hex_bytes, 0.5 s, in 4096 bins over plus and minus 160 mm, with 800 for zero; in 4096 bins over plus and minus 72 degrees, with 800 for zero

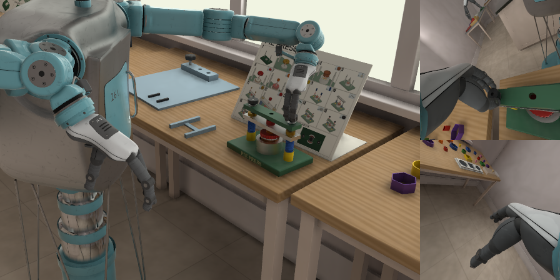R -146 452 718, 0 100 0, 92 0 -40, 96, tips 15 -12 123, 21 106 124, 4 106 125. L 231 549 1274, -1 100 -2, 31 2 95, 23, tips 15 -27 124, 24 -64 125, 6 -65 125. Base. Camera 710, 1 44 90, 100 -1 0

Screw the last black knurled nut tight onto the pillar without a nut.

8008008008008008000008008008008008008008008008007F78098067FC7F045EB248118C882A81578B817804788822800800800
